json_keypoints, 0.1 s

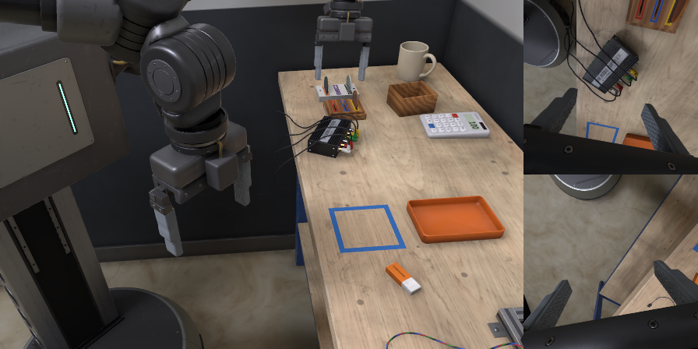R 493 67 207, 0 0 -100, 0 100 0, 110. L 341 602 167, 12 -21 -97, 74 67 -6, 86. Camera 835 -200 602, -54 58 -61, 75 66 -3
{"right": {"points": [493.1, 66.8, 326.7, 493.1, 1.7, 206.7, 493.0, 131.7, 206.6]}, "left": {"points": [326.8, 627.3, 283.9, 380.1, 637.4, 164.5, 301.2, 566.8, 170.3]}}

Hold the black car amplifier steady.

{"right": {"points": [493.3, 66.5, 326.5, 493.3, 1.4, 206.6, 493.2, 131.4, 206.5]}, "left": {"points": [318.8, 650.7, 269.8, 376.6, 647.6, 152.8, 289.2, 593.1, 156.4]}}
